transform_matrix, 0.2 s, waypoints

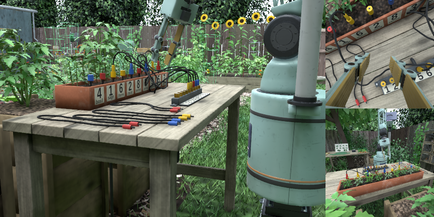R 520 -102 185, 35 0 -94, -50 -84 -19, 57. Camera 20 1204 228, 35 -92 -18, -93 -36 1
matrix: 0.790 -0.502 0.353 0.520 -0.536 -0.844 0.001 -0.102 0.297 -0.190 -0.936 0.185; gripper: 0.057

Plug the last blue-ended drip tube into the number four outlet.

matrix: 0.870 -0.436 0.232 0.498 -0.472 -0.872 0.131 -0.052 0.145 -0.224 -0.964 0.173
